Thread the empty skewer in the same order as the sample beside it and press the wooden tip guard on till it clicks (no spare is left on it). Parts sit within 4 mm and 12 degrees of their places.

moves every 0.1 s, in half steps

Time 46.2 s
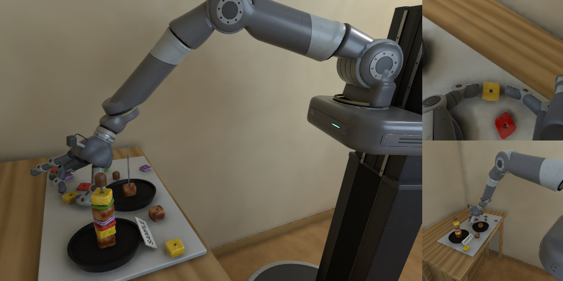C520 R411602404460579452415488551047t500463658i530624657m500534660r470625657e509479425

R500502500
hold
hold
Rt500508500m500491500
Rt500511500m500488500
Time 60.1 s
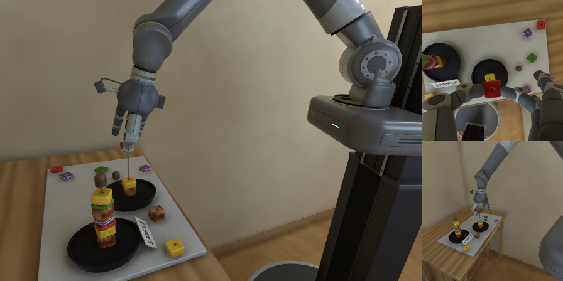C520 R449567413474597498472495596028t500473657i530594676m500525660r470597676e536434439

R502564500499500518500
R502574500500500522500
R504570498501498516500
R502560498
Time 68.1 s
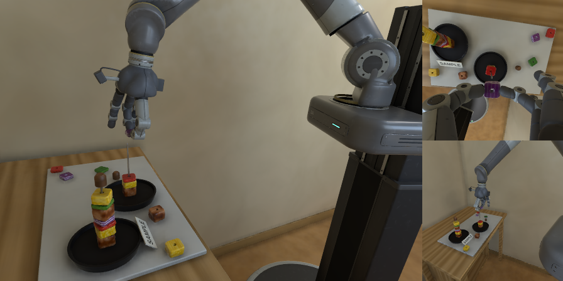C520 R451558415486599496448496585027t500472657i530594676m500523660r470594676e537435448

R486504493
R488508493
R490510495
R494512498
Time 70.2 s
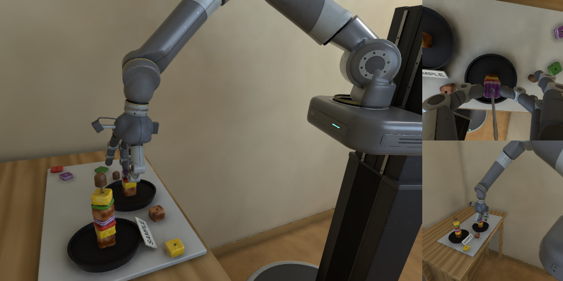C520 R449587413486599496448496585027t500472657i530594676m500523660r470594676e523451447

R500502500t500501500m500498500
Rt500499500m500501500
R500502500t500498500m500502500
Rt500496500m500503500
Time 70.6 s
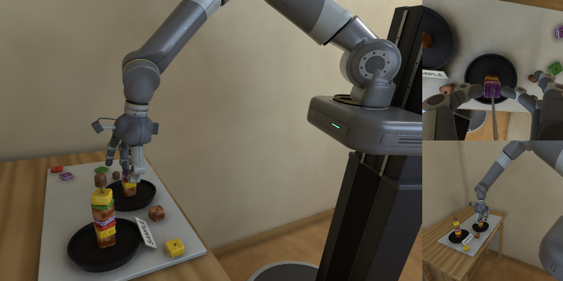C520 R449587413486599496448496585030t500471658i530594676m500525660r470594676e523451447

R500498500t500495500m500504499
R498490498t500492500i500514493m500509500r500513493
R494478496t500494500i500520489r500517491
R491462489502498502500r500522488
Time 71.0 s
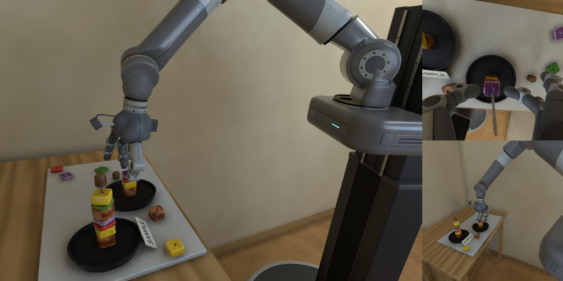C520 R448584412486599496448496585045t500464658i530609669m500533660r470607669e524450447

R487450481506496504500t500499500i500517488m500502500r500515491
R490436467510492507500r500512491
R497430458511490509500i500509493r500507494
R509438455512488507500i500505496r500505496e527460462
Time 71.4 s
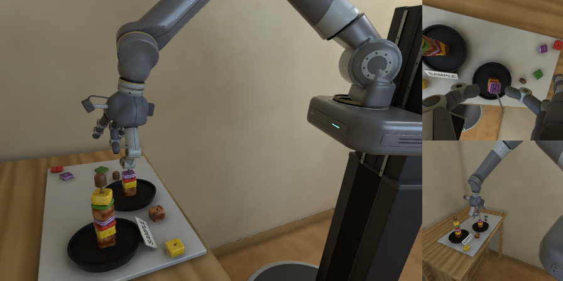C520 R446570405480598502443487581046t500464657i530622659m500534660r470620662e529442440

R523456460512488505500r500505496e525468468
R539478465512488501500r500504496
R555492468514488499500i500501499
R564508473512490497500r500503497
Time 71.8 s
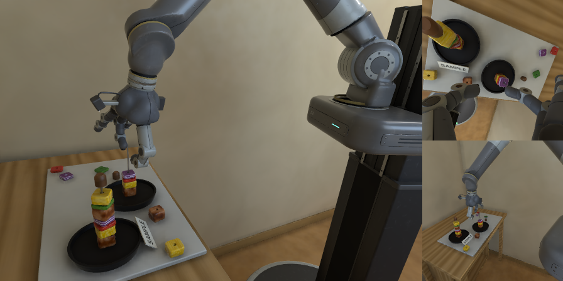C520 R456566397478597509436479574046t500464657i530624657m500534660r470621660e534435432

R570526479510490495500r500505496
R561546487509490493500
R551562488507490492500r500503497
R537576487505488492500
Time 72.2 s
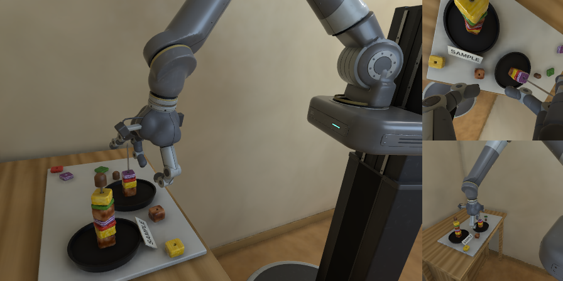C520 R469577394482597513430478567046t500464657i530624657m500534660r470625656e535435426

R525580488503488492500e461542487
R515570491500490494500e464540493
R508554497e475532492
R504530496498498500500
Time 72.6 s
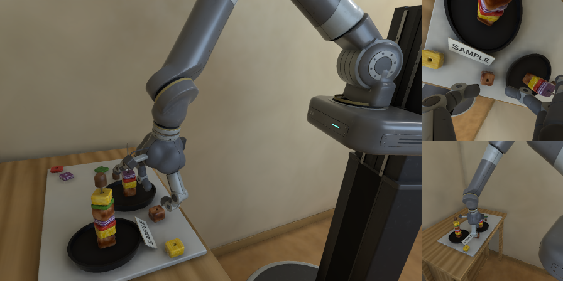C520 R472591393485598513425480563046t500464657i530624657m500534660r470625657e527444423

R502512498
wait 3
R500500500
hold
hold
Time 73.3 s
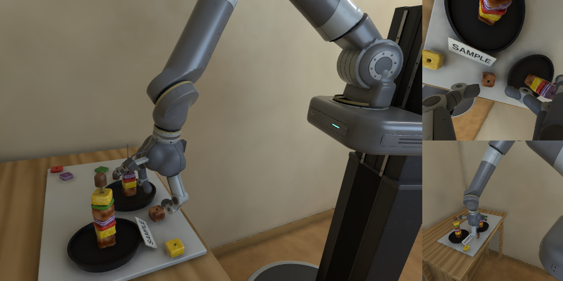C520 R472592392485598513425480563046t500464657i530624657m500534660r470625657e527445423

R500512500
R500526500
R498542500
R498548498
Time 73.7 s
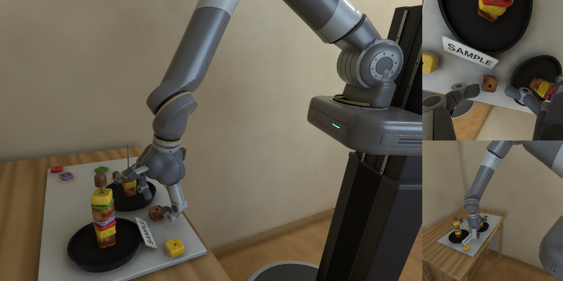C520 R472598393485598513425480563046t500464657i530624657m500534660r470627654e524448421

R500536498500500500500r500498502
R500516498r500497503
Rr500497503
hold
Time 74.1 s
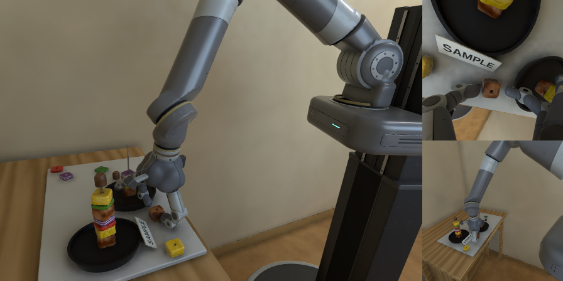C520 R472602392485598513425480564046t500464657i530624657m500534660r470625657e522451419

hold
Rr500499501
Rt500503500m500496500
Rt500511500m500488500r500500499
Rm500488500
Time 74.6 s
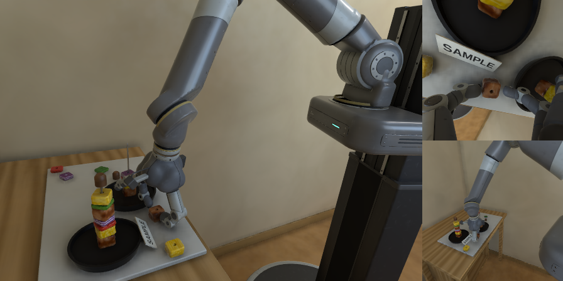C520 R472602392485598513425480563035t500469658i530624657m500527660r470623658e522451419

Rt500513500m500488500
Rt500500499i500499501m500499499r500502498
Rt500501499i500495504m500496497r500501499
R500500502t500502497i500493506m500493495r500497503
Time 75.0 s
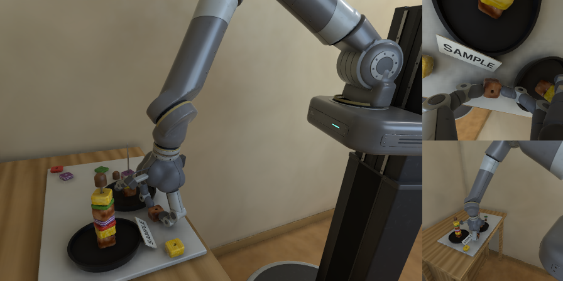C520 R472602392485598513425480563030t500471658i530622659m500525660r470619662e522451419

R500488500i500492506m500494497r500494505
R500470502502500500500t500505498i500492506m500493498r500493505
R498446506502502500500t500504499i500492506m500496499r500493505
R495426510502504502500t500502499i500492505m500498500r500497502
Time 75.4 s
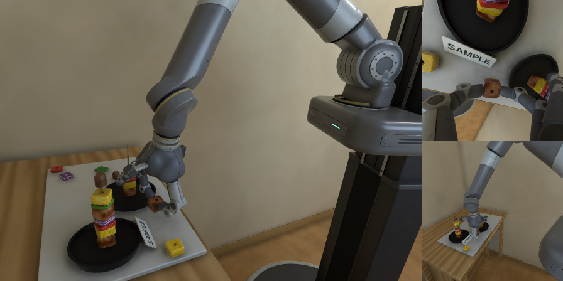C520 R471593393485598514426479564029t500472658i530612666m500524659r470611668e525447421

R483414513504506502500i500492505r500498501e532454523
R475410516504510500500i500493504e530462524
R464412521502510500500t500503499i500495503m500496499r500498501e528468524
R460416529502512500500t500504499i500495503r500496503e524474524
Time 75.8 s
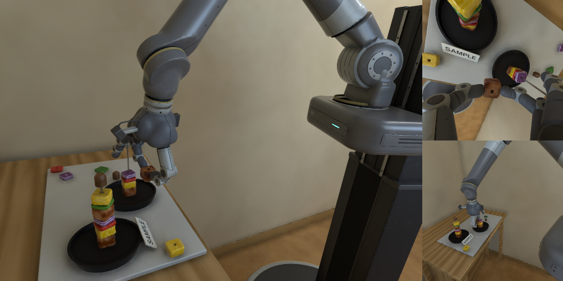C520 R465574397484597517431477568029t500472658i530605671m500524660r470609669e533437426

R459420541500514500500i500494503m500495498r500494504e520478528
R458430553500514498500i500494504m500494497r500494504e516484531
R457440559498514498500t500505498i500494503m500493497r500497502
R458450557496514498500i500495503r500498501
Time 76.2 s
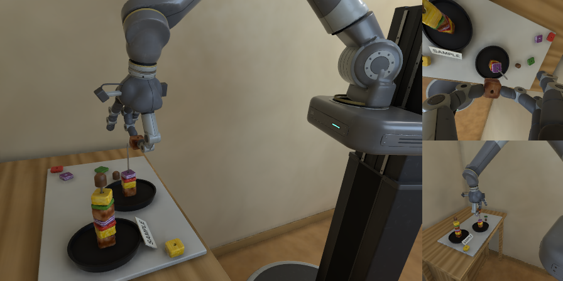C520 R456559409487598517438478576028t500472658i530598675m500524659r470604673e536434432

R464464547496510500500t500504498m500495499
R473480536498508500500t500503499i500501499m500497500r500502499
R485492519i500506497r500503498
R493500508i500508496r500504497
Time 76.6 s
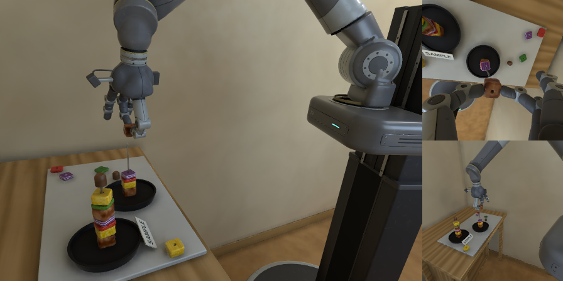C520 R451555415488598516442480579029t500472658i530599674m500525660r470605672e536434436

R498502502i500508496r500505496
Rr500502498
hold
hold
Ri500502499
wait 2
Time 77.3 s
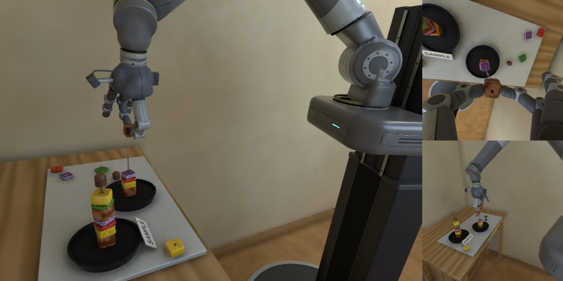C520 R451555415488598517442480579029t500472658i530607670m500525660r470607670e536434436

R496500498
R494502494
R493506491
R493508491
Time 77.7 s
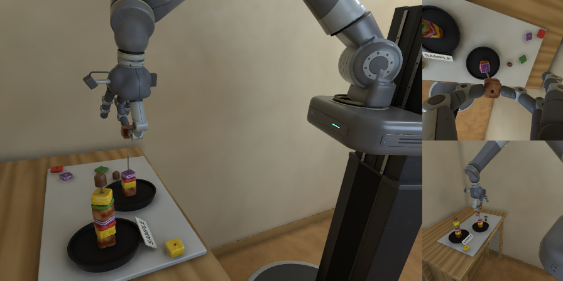C520 R450556414488598517442480579029t500472658i530607670m500525660r470607670e535435435

R492508493
R496510496
R498514498
R500518500
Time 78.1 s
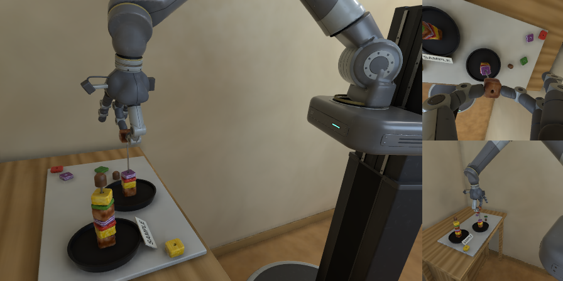C520 R449559413488598517442480579029t500472658i530607670m500525660r470607670e533437435

R500518500
R502520500
R500526500
R500536500
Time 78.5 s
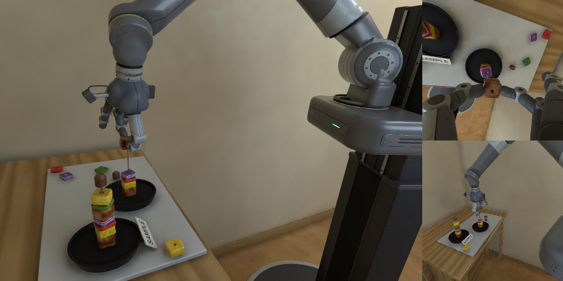C520 R449564413488598517442480579029t500472658i530607670m500525660r470607670e531439434

R500550500
R500562500e474530504
R500560500
R500550500
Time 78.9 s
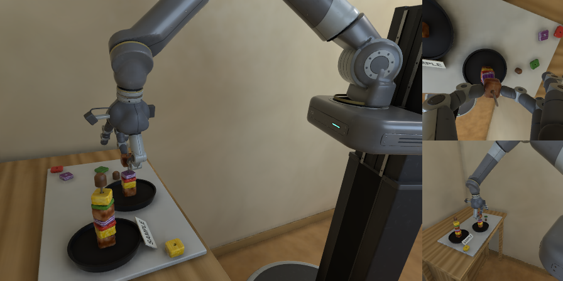C520 R449577413489598517442480579029t500472658i530607670m500525660r470607670e526445434

R500536498
R502522500
R500510502
hold
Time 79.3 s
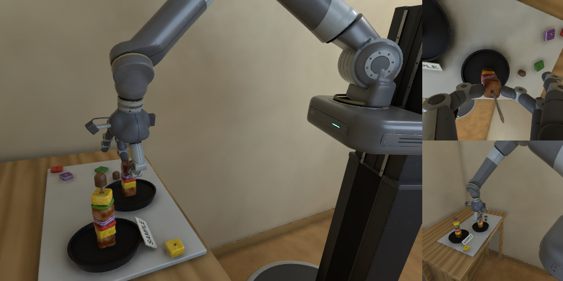C520 R449581413488598517442480579029t500472658i530607670m500525660r470607670e524448433

hold
hold
R500500500t500501499m500498499
Rt500499500m500499500
R500502500t500498500m500502500
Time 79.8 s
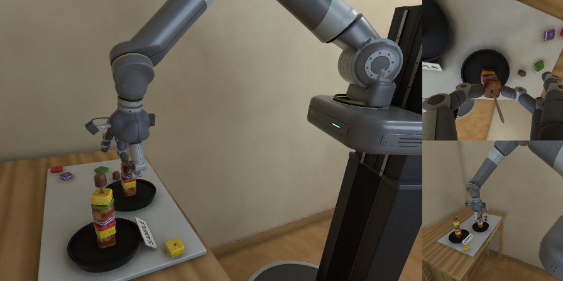C520 R449581413488598517442480579030t500471658i530607670m500525661r470607670e524448433

Rt500497500m500503500
Rt500496500m500504500
R502498500t500492500i500505497m500508500r500505497
R506490502i500511492r500511493
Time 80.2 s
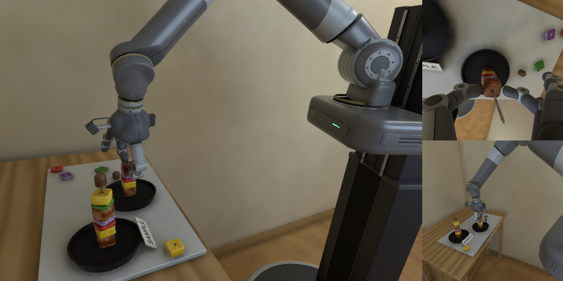C520 R449581413488598517442480579041t500466658i530610669m500531661r470610668e524448433

R509482509498502500500t500495500i500513490r500513491
R514470525498506500500t500498500i500511491r500511491
R515462541498512498500i500508494r500507494
R507458561494520498500i500505496r500505496
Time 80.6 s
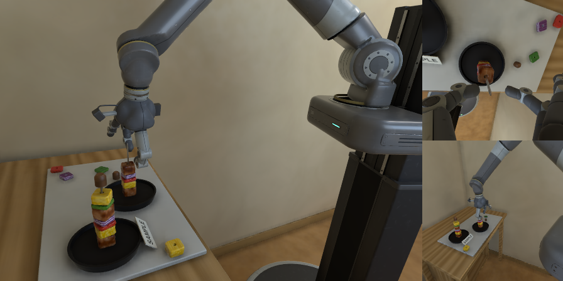C520 R452574420490598516447481583048t500463658i530623658m500535661r470622659e528443437

R500460578492528497500
R488470583492532499500r500501499
R476482574492534499500i500503497e503508542
R463496559492534501500e489522537
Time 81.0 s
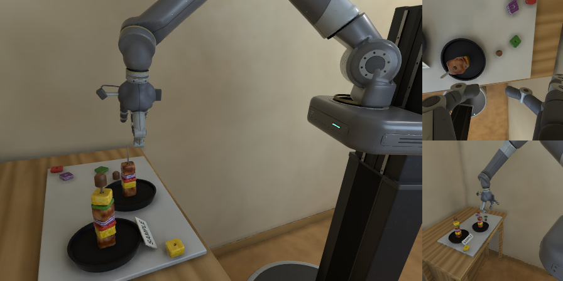C520 R448568437493599511469487594048t500463658i530621660m500535661r470624658e531441446

R456510547492532501500
R449522536494532504500
R446532526496534506500
R440540518496534506500
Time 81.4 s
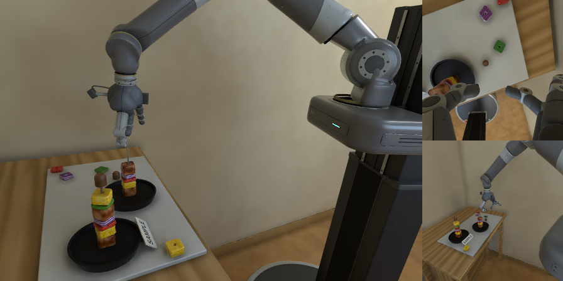C520 R437574444493599508495492600048t500463658i530622659m500535661r470624657e525450450

R439544513496534506500
R439546515498534506500
R439544513497532508500
R443544514497530510500
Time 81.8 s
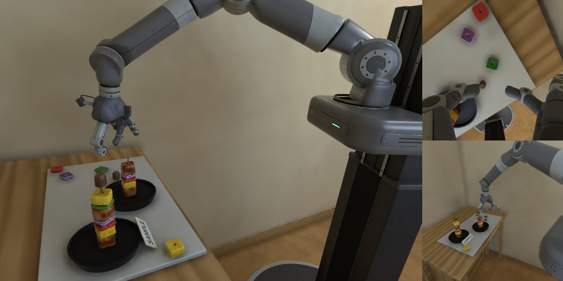C520 R423584447491599507520495598048t500463658i530622659m500535661r470624657e516465448

R447544516497528508500
R459546513500522506500
R473544508500516506500
R488528503e494524502
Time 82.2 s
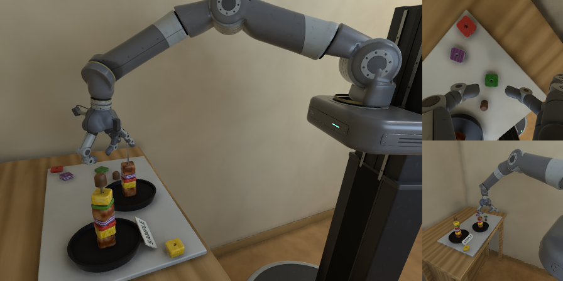C520 R416594449489599507536497593048t500463658i530622659m500535661r470624657e511478446

R496510502e500508506
Re502500504
hold
hold
hold
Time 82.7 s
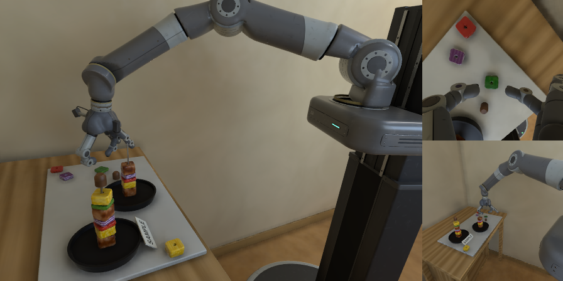C520 R415594450488599508535497594048t500463658i530622659m500535661r470624657e510479447

hold
R500512500502502500500
R500528500502504500500
R500544500
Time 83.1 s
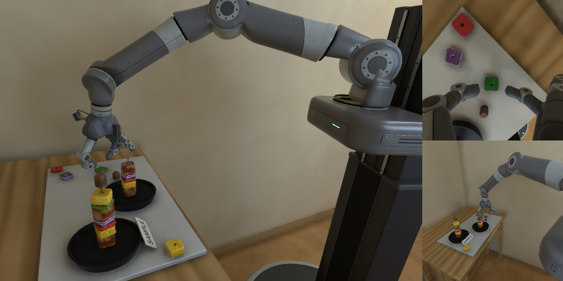C520 R415598450489599509537496593048t500463658i530622659m500535661r470624657e510481446

R500548500
R500534500
R500514500
hold
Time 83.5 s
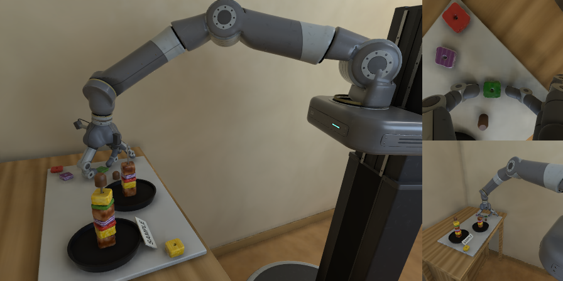C520 R415604450488599509537496593048t500463657i530622659m500535661r470624657e509486446

hold
hold
Rt500504500i500502498m500496499
Rt500511500m500488499
hold
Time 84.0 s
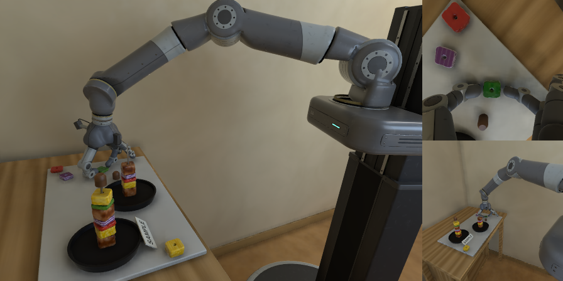C520 R415604450488599509537496593036t500469658i530622660m500528660r470624657e509486446

Rt500512500m500489500
Rt500501500m500499499r500499501
Rt500501498i500499500m500496497r500494505
R500498500t500502498i500495504m500494496r500493506
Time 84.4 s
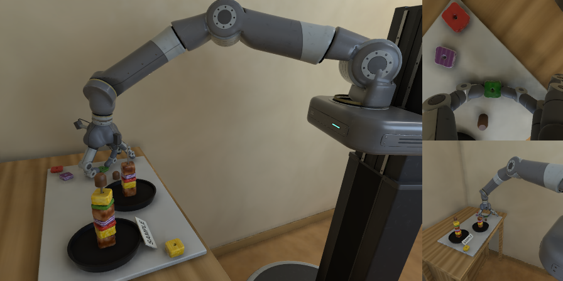C520 R415604450488599509537496593030t500472658i530619662m500525659r470621660e509486446

R502484498i500492506r500492506
R504468494500498500500t500505499i500494505m500493498r500492506
R515450485500488500500i500496503r500492506
R526436472498478498500t500505498i500499501r500492505
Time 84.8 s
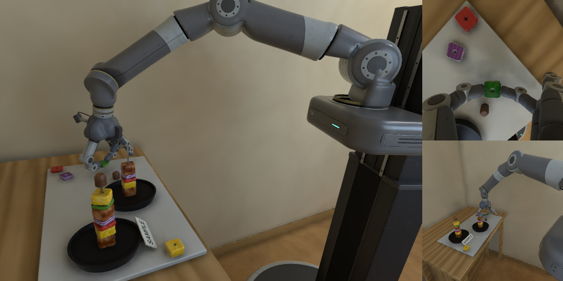C520 R418596447488599508531496595029t500472658i530610669m500525659r470612667e510479446

R537432461498472496500t500505498i500498501m500493498r500492505e525426510
R544434453498468496500r500492505
R548432451498466498500t500505498r500492505
R550426452500466498500r500492505
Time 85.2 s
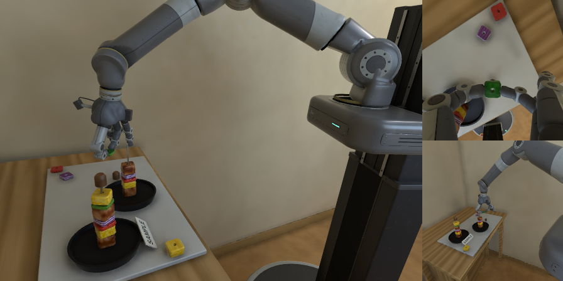C520 R427581437488599504507497600028t500473658i530604673m500525660r470603673e517462447

R550422450500466498500r500493504
R550422450498464500500
R554428450498464500500
R556434452500466500500e550442506
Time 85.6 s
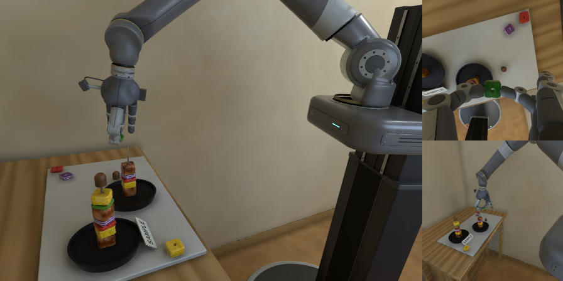C520 R439565426486599500480497598028t500473658i530603673m500525660r470597676e528445447

R558446450500466500500
R556460452500468498500
R547478459500474498500
R536494471500482500500
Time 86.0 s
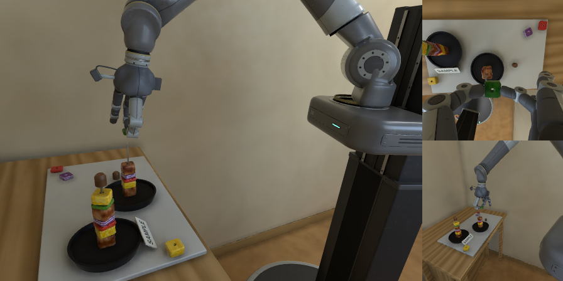C520 R450557416486599498459496591028t500473658i530603673m500525660r470597676e537435447

R521502484500490500500
R508504495498496498500
hold
hold
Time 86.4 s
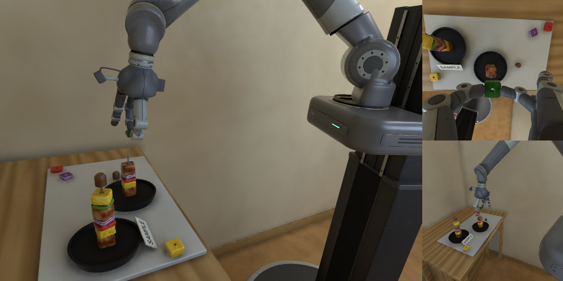C520 R452558415486599497456497590028t500473658i530603673m500525660r470597676e538434447

hold
hold
hold
R494500496
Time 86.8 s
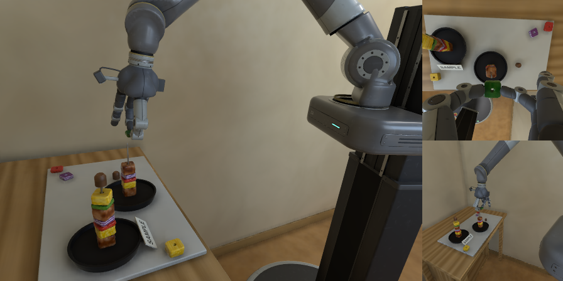C520 R452558415486599497456497590028t500473658i530603673m500525660r470597676e538434447

R490502493
R487504491
R487506491
R490508495
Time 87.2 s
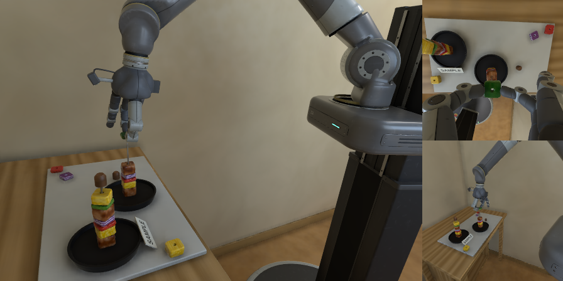C520 R449559413486599497456497590028t500473658i530603673m500525660r470597676e536436446

R494512498
R498514500
R500516500
R500518500
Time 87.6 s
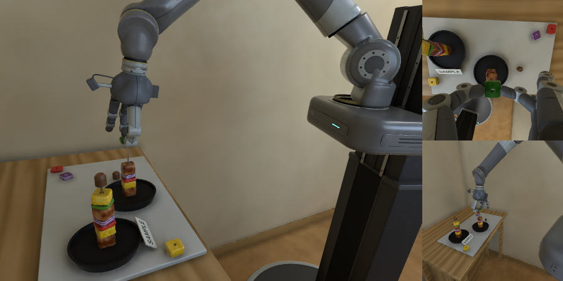C520 R449562413486599497456497590028t500473658i530603673m500525660r470597676e534438445

R500522500
R500530500
R500538500
R500546500
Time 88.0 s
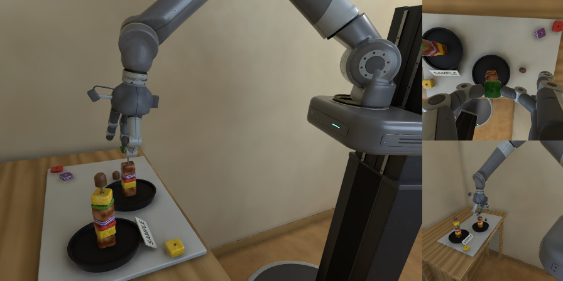C520 R449570413486599497456497590028t500473658i530603673m500525660r470597676e531441445

R500548500e480524502
R500540500e484520503
R500524500e490512499
R500510498e496504498
